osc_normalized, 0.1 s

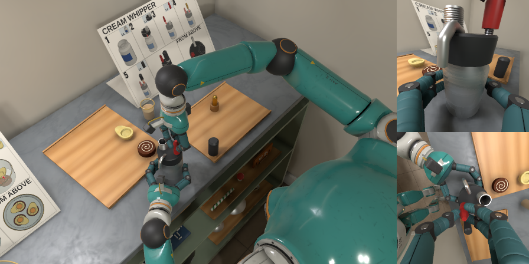R 451 114 177, 0 0 -100, 99 -11 0, 5, tips 0 -12 145, 12 10 146, -12 10 146. L 476 128 55, 65 -73 -19, -75 -67 0, 65, tips 0 44 145, 12 -38 147, -12 -38 146. Base. Camera -25 463 963, 47 -42 -78, -67 -74 -1

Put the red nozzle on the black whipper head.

[0.000, 0.003, -0.001, -0.002, 0.002, -0.350, 1.00, 0.000, 0.000, 0.000, 0.000, 0.000, 0.000, 0.000, 0.000, 0.000, 0.000, 0.000, 0.000, 0.000, 0.000, 0.000, 0.21, 0.000, 0.000, 0.000, 0.000, 0.000, 0.000, 0.000, 0.000, 0.000, 0.000, 0.000, 0.000]
